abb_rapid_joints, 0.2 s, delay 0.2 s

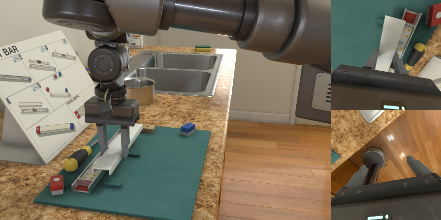R joints -20 137 38 119 -73 41 150, 410 -376 312, 0 0 -100, 0 -100 0, 110. L joints 105 45 -116 112 -72 5 86, 481 327 58, 0 0 -100, 93 36 0, 39. Torso joints 777. Camera -13 859 427, 52 -78 -35, -83 -55 0
T_ROB_R: MoveAbsJ [-20.3,136.8,37.9,118.9,-72.6,41.0,149.5], vmax, fine, tool0;
T_ROB_R: g_MoveTo 110.0;
T_ROB_L: MoveAbsJ [105.5,45.4,-116.0,112.1,-72.2,4.7,86.2], vmax, fine, tool0;
T_ROB_L: g_MoveTo 39.4;
Set_torso [777.3];

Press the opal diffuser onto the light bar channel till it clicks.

T_ROB_R: MoveAbsJ [-20.4,136.8,37.8,118.7,-72.6,41.0,149.4], vmax, fine, tool0;
T_ROB_L: MoveAbsJ [104.5,45.0,-116.2,110.2,-71.6,4.1,84.8], vmax, fine, tool0;
T_ROB_L: g_MoveTo 34.5;
